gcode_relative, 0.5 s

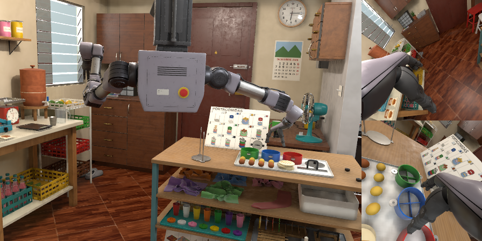R 379 -689 897, -1 0 -100, 84 54 -1, 96, tips 15 -12 123, 26 105 124, 5 106 125, -11 40 67, -27 37 59. L 592 425 1214, 0 0 -100, -100 0 0, 96, tips 15 12 123, 26 -105 124, 5 -106 125, -16 -106 122, -40 -102 103. Base. Camera -1457 130 1357, 98 -12 -18, -12 -99 4

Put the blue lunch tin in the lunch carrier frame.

T1 G91 G1 X-1.6 Y0.9 Z-4.3 A0.2 B-0.6 C0.8 S96.0
